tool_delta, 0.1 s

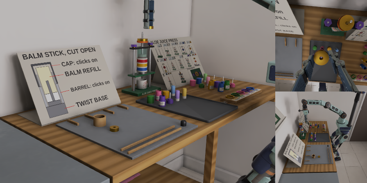R 53 71 1502, 0 100 0, 38 0 92, 43. Base. Camera 441, 0 26 97, 100 -1 0

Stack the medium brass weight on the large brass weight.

R500501500500500500492 B540471499
